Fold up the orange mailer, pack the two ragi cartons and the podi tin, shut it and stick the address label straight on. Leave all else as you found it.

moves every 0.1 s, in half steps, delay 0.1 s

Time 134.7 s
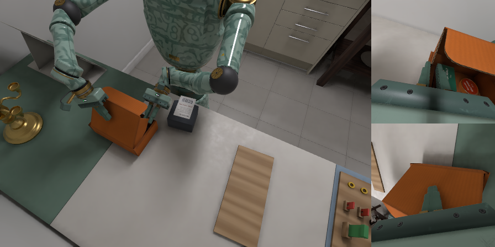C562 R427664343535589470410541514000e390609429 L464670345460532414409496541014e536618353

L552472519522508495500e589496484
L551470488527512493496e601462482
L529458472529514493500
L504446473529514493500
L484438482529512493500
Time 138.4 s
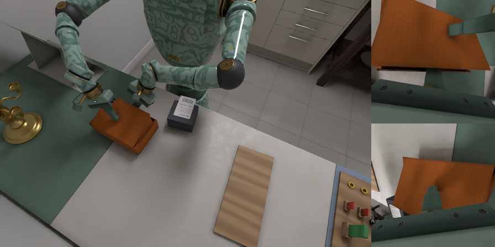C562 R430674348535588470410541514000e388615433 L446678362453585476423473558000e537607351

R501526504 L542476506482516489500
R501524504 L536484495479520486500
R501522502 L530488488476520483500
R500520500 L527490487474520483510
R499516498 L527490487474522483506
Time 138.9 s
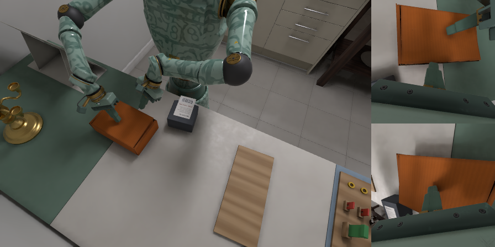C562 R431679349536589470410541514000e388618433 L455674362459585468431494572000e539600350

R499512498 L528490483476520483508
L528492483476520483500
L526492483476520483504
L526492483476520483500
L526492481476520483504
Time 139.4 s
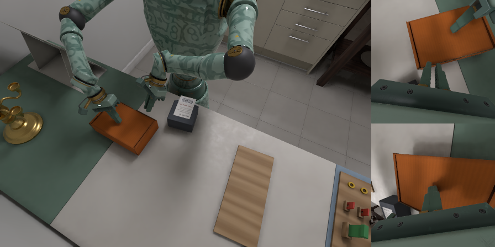C562 R431681349535589470410541514000e389618433 L463671358464582456447521582010e539595350

L526490481476520483500
L526490483474520485504e503478501
L527490485474522485500
L527490485476520483504
L529490485476520483500
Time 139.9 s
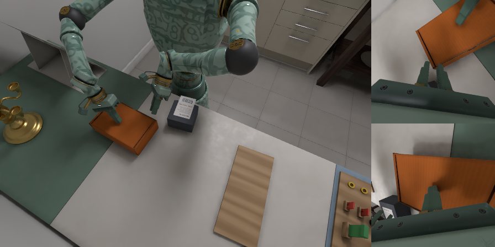C562 R431681349535589470410541514000e389618433 L470669354466576444469547583022e541590351

L527488485476520483504
L527488487476520484500e516496497
L525486488476520484504e522512497
L527486487476520483500e532522494
L526484490474522483504e532524496
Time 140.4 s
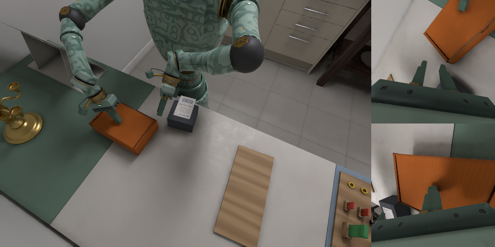C562 R431681349535589470410541514000e389618433 L477666350466568434492567574030e546590350

L529488491474522485500e537526497
L527484492474520485500e539522496
L527486493476520484500e539522498
L525484492476520484500e540520500
L521488493481516487500e534516502
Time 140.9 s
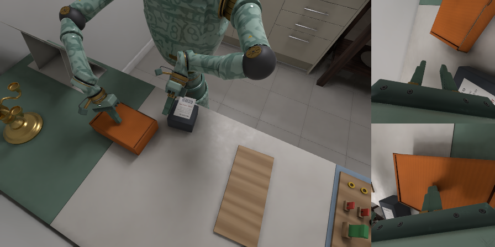C562 R431681349535589470410541514000e389618433 L484662348462557427516582555034e556596349

L516492497487510492500e523512501
L508496498492506496500e513510502
L502498499e504502501
hold
hold
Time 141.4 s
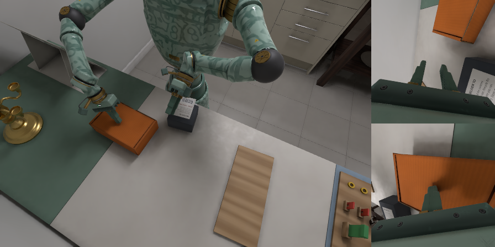C562 R431681349535589470410541514000e389618433 L487660347460553425525585547034e560597350

R494476502505506503500
R489452504510514505500
R470450510513516506500
R451464518513516508500
R440476521513518508500
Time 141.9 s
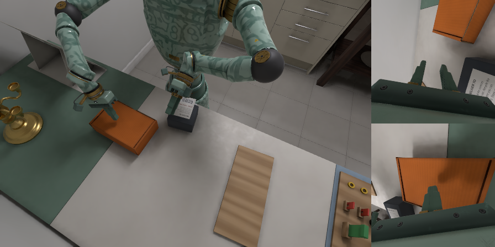C562 R427673350530592474410536525000e386611433 L487660347460553425524585547034e560597350

R438478522513518506500
R436482523513516506500e485468513
R440482521513516508500e488470510
R450484516511514507500e492478509
R466490513508510504500
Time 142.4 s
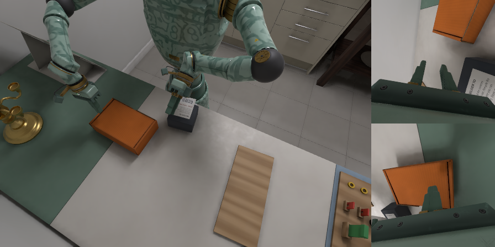C562 R410668356519596480414526543000e383604437 L487660347460553425525585547034e560597350

R483494507
R495498504
hold
hold
B497500500
B487500500
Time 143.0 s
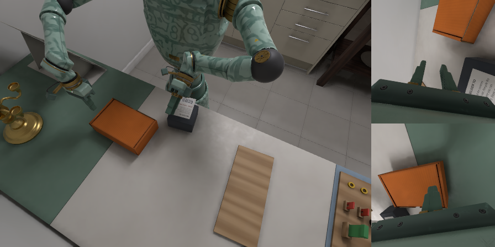C562 R407667357518597482415525546000e382603438 L487660347460553425525585547034e560597350

R501498502 B473500500
B460500500
B449500500
B441500500
B437500500
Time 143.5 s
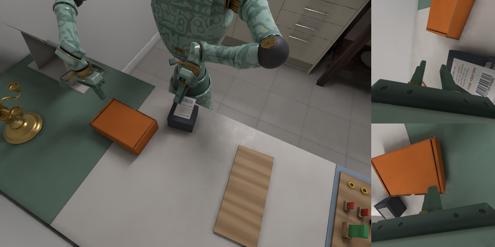C562 R417667376518597482415524546000e393603457 L497660366460553425525585547034e570597369

B437500500
B440500500
B447500500
B457500500
B470500500
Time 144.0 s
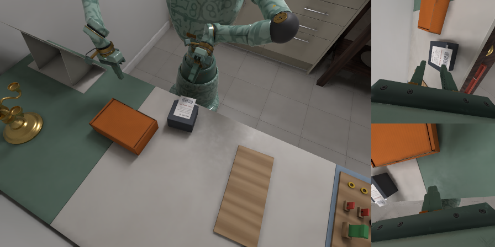C562 R432667405518597481415525546000e406603483 L512660395460553425524585547034e583597395

B485500500
hold
hold
hold
hold
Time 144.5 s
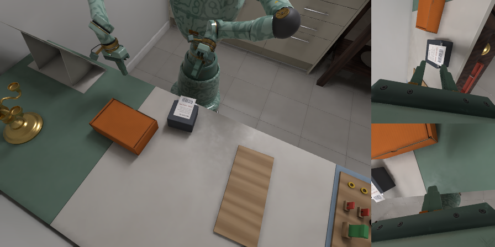C562 R432667406518597482415524546000e408603486 L512661396460553425525585547034e585597399

hold
hold
L497506499498500501500
L488536489485500507500e500566500
L483568478473500515500e501618508
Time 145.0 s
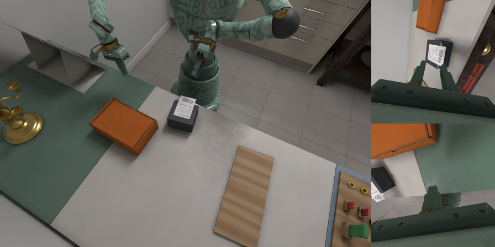C562 R432667406518597482415525546000e408603486 L511663395459549423523587543034e585602399

L484582469468500519500e499624517
L488572468466500519500e497606524
L488554468468502517500e492578521
L488540464471502515496e492558519
L487522460481502512500e488530510
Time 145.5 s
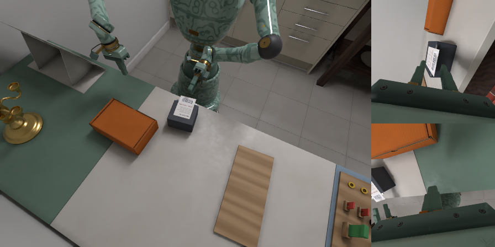C562 R433667406518597482415524546000e408603486 L508680386454519413509598517031e583627403

L488508464489500506491
L492502473
L495498485
Le505502503
hold
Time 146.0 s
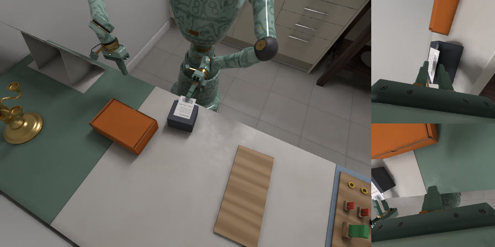C562 R432667406518597482415525546000e408603486 L506681380454514413507599512022e582628404

hold
L501500502500500500478
L500500500
hold
hold
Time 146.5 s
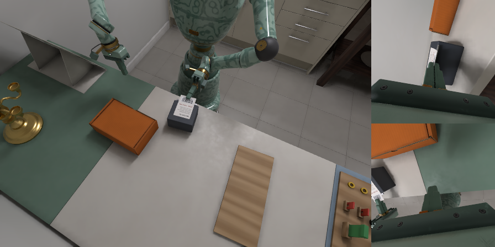C562 R433667406518597482415525546000e408603486 L506681380454514412506599512000e582628404

hold
hold
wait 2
L504500511
L508500525
L515500546
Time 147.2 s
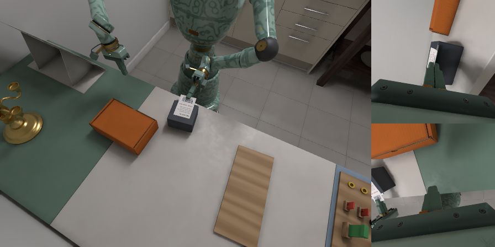C562 R432667406518597482415525546000e408603486 L506681382454513412506599512000e583629405

L519500559
L522496571e515528514
L523488572e516528516
L521468565e520518510
L512440544e520500502
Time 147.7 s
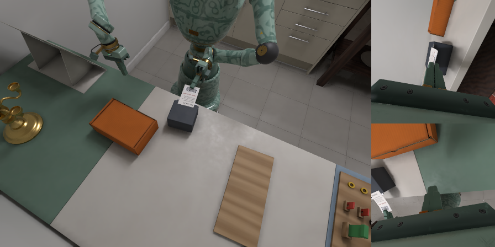C562 R433667406518597482415525546000e408603486 L512676400454515413507599513000e588636408

L498428526e510490497
L485428518e498490494
L483442512
L486458509
L493478504
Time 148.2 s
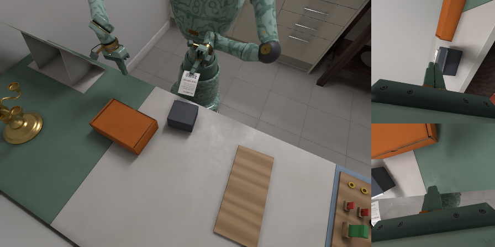C562 R432667406518597482415525546000e408603486 L509662403454515412507599513000e588634407

hold
hold
hold
B501500500
B504500500
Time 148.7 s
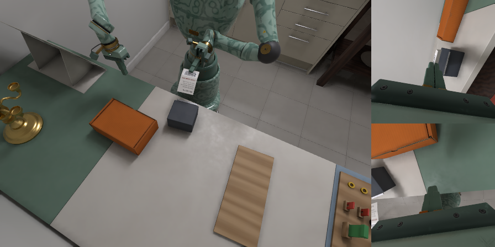C562 R432667406518597482415525546000e408603486 L509662403454514412507599512000e588634407

B507500500
L500500500 B510500500
B512500500
B515500500
B517500500
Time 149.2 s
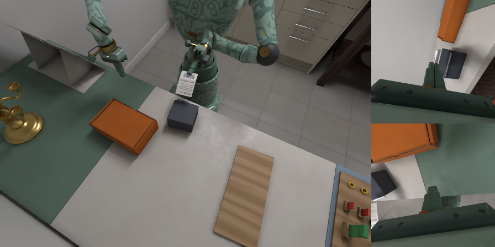C562 R430667401518597482415525546000e405603481 L506662399454514412507599512000e585634402

B519500500
B521500500
B523500501
B524500501
B526500500
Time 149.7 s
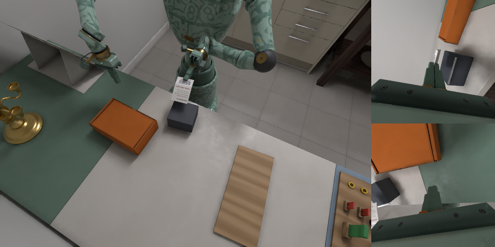C562 R425667391518597482415525546000e400603471 L501662389454514412507599512000e580634393

B527500500
B527500500
B527500500
B528500500
B528500501
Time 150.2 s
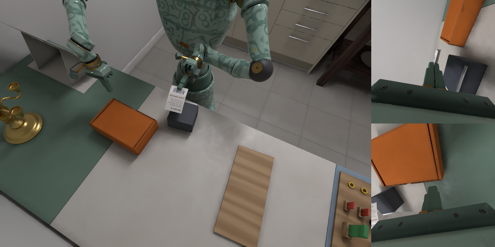C562 R418667378518597482415525546000e394603459 L495662376454514412507599512000e574634380

B526500501
B525500500
B525500500
B524500500
B522500500
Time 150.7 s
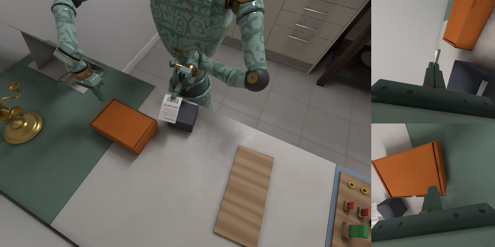C562 R412667366518597482414525546000e387603446 L489662364454514412507599512000e568634368

B520500500
B517500500
L501498502 B515500500
B513500500
B510500500
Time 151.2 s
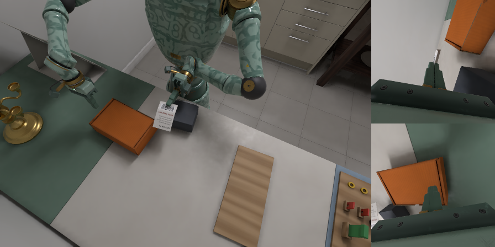C562 R408667358518597482414525546000e383603439 L484662356454514412507599512000e563634360

B507500500
B505500500
hold
hold
hold
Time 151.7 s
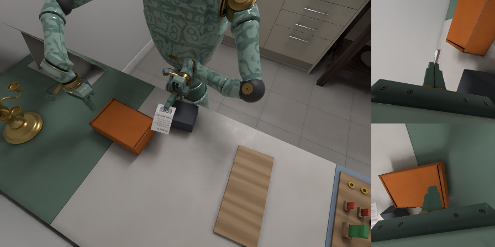C562 R407667356518597482414525546000e382603437 L483662354454514412507599512000e562634358

hold
L459500504
L416504507
L394504510e402522510
L395504512500502500500e403510512
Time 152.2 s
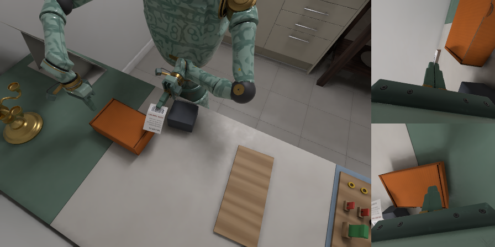C562 R407667356518597482414524546000e382603437 L470662355454514412507599512000e550638359

L395502512502510499500e409490505
L395504512505516496500e416470499
L392504511507524496500e423452495
L395502512507526496500e431444494
L417502509505524496500e446450496
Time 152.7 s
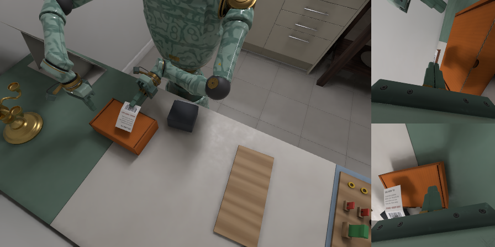C562 R407667356518597482414524546000e382603437 L442663357443518420511598515000e528631360

L444502507505518496500e464464499
L470500503e483480499
Le494492500
hold
hold
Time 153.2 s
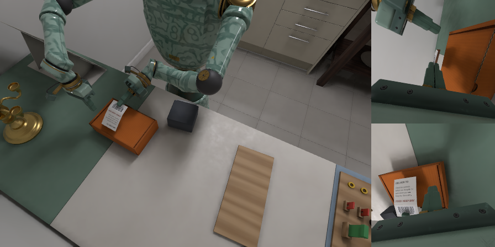C562 R407667356518597482414525546000e382603437 L434664358437521425514598516000e523626360

R528500476501500504500 L499524498
R556504451504500505500 L499548496
R571510438504500507500 L502556499e493524513
R567518441504502507500 L506552506e493522513
R555542455502502508500 L506540511
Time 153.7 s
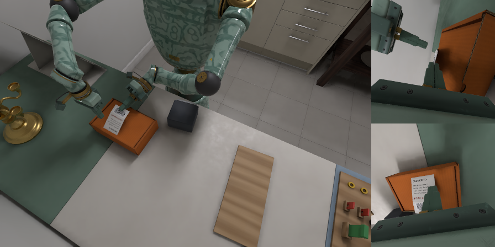C562 R421670344513598485414519547000e395604423 L434675358437521425514598516000e522631362

R542562472502500508500 L506528511
R523558486 L504514505
R509540495 L501504504
R502524499
R501516502 L501500502500500500512
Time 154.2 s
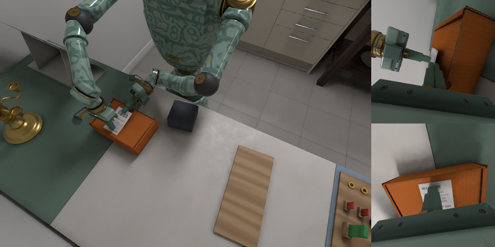C562 R425681341511598486413516547000e404611418 L434678359437521425514598516000e522633364

hold
L500498500
L500498500
L501498502
L504500505
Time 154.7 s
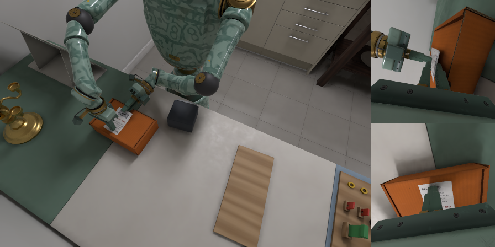C562 R425681341510598486413516547000e404611418 L434678359437521425514598516012e522633364

R501508502 L508498512
R502496506 L518496532503500497500
R506486511 L533492546507500496500e518514498
R517484533 L558478526508506493500e545486475
R528490550 L579466490509510489506e572450450
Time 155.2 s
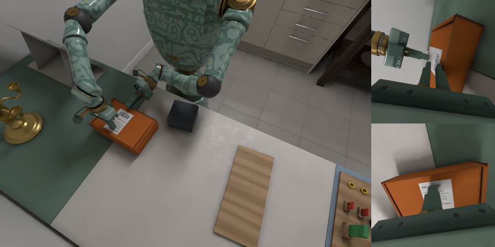C562 R427679344510598486413516547000e401609419 L442676366436526427517597520012e527634362

R523506539 L583464457511512488500e588420441
R510520518 L580468441513512488511e592406446
R502520506 L576470434513512488500e596396457
L576470434512512486509e602398472
R504496505 L576468434512512486500e622418489
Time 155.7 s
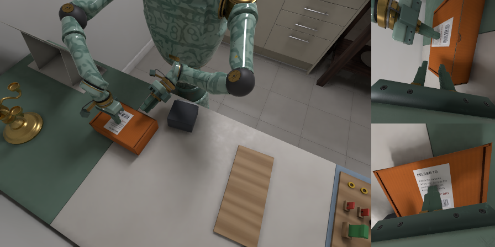C562 R430681349510598486413516547000e397609422 L464667351432542440532591527036e552611350

R507484515 L573472437511512488504e630446505
R519482534 L558476450508510491500e607460513
R528488548 L540480467506508494500e572474515
R521508540 L520490483
R508520518 L506496494
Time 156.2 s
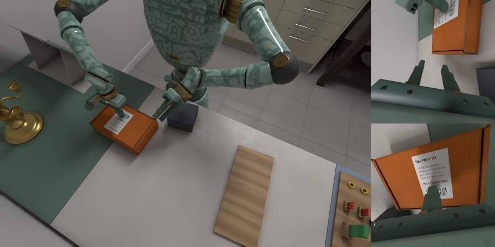C562 R434680357510598486413516547000e393607425 L476662341431550447539587530040e575601352

R501520504
R499504503
R490466507501500504500e494468502 L501500502
R476432518502502508510
R451426536501502510507
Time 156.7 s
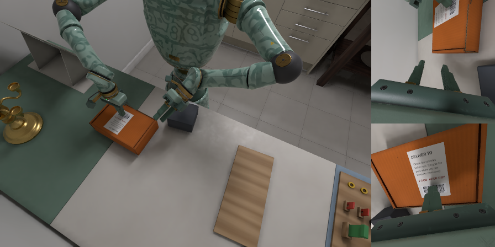C562 R431673359507599486413513548006e391602426 L476662341431550447539587530040e575601353

R426448557502500512508
R412462566502500512500
R410466566501502510525
R412468566503502510500
R415468564503500510507
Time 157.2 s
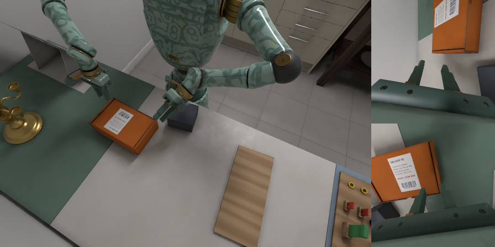C562 R411664374498599487413505549033e378593444 L476662341431550447539587530040e575601353

R430474551503500510500
R451482536
R474490519501500504500
R492496507
hold
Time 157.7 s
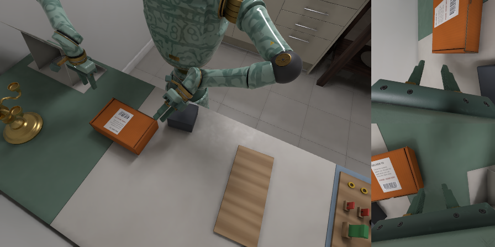C562 R400660382494599488413500549040e373591453 L476662341431550447539587530040e575601353

hold
hold
hold
hold
hold
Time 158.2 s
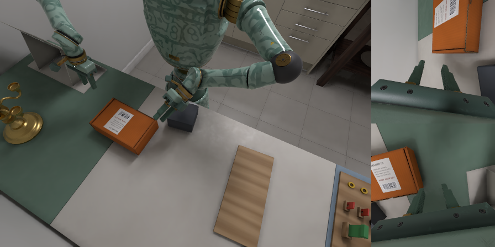C562 R400660382493599488413500549040e373591453 L476662341431550447539587530040e575601353

hold
hold
